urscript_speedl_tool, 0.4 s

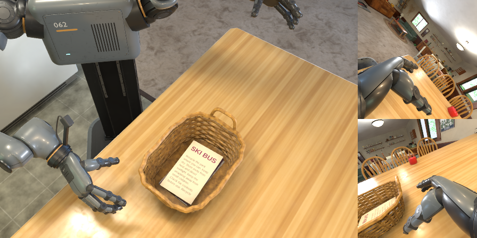R -157 765 347, 79 59 16, 19 1 -98, 96, tips 17 -13 122, 29 106 123, 6 107 125, -18 107 121. L 258 570 742, 1 13 -99, -99 -13 -3, 96, tips 17 13 122, 29 -106 123, 6 -107 125, -18 -107 121. Camera 854, 0 82 58, 100 0 0

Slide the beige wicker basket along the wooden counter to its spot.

speedl(in_tool([-0.026, 0.024, 0.087, 0.03, -0.06, -0.05]), a=5) # right
rq_move(0) # right
set_thumb([0.000, 0.000, 0.000]) # right
set_index([0.000, 0.000, 0.000]) # right
set_middle([0.000, 0.000, 0.000]) # right
set_ring([0.000, 0.000, 0.000]) # right
speedl(in_tool([0.000, 0.000, 0.000, 0.00, 0.00, 0.00]), a=5) # left
rq_move(0) # left
set_thumb([0.000, 0.000, 0.000]) # left
set_index([0.000, 0.000, 0.000]) # left
set_middle([0.000, 0.000, 0.000]) # left
set_ring([0.000, 0.000, 0.000]) # left
